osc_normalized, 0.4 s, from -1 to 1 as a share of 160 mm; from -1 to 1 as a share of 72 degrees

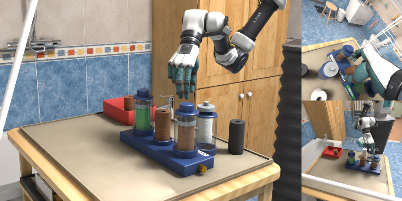R 496 -330 1004, 0 1 -100, 99 14 0, 59, tips 15 10 124, 24 84 126, 6 84 126, -10 40 66, -21 40 59. Base. Camera 1429 112 1244, -83 -50 -25, -52 85 0

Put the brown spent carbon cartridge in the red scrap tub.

[0.202, -0.291, -0.184, -0.005, 0.004, -0.148, -0.23, 0.000, 0.000, 0.000, 0.000, 0.000, 0.000, 0.000, 0.000, 0.000, 0.000, 0.000, 0.000, 0.000, 0.000, 0.000, 0.000, 0.000, 0.000]
